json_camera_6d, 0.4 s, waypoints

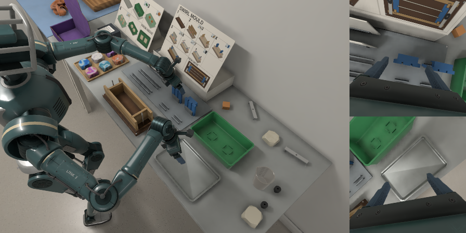R 21 142 1080, 33 52 79, 18 79 -59, 98. L 9 -157 1343, 30 36 88, 62 63 -47, 98. Base. Camera 1087, 1 -60 -80
{"right": {"position": [0.021, 0.142, 1.080], "rotation": [0.928, -0.336, -0.164, 0.181, 0.787, -0.589], "gripper": 0.098}, "left": {"position": [0.009, -0.157, 1.343], "rotation": [0.725, -0.688, 0.035, 0.621, 0.631, -0.465], "gripper": 0.098}, "base": [0.000, 0.000, 0.000]}

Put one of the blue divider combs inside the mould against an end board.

{"right": {"position": [0.021, 0.142, 1.080], "rotation": [0.928, -0.336, -0.164, 0.181, 0.787, -0.590], "gripper": 0.098}, "left": {"position": [0.008, -0.144, 1.362], "rotation": [0.717, -0.697, 0.034, 0.628, 0.623, -0.467], "gripper": 0.098}, "base": [0.000, 0.000, 0.000]}
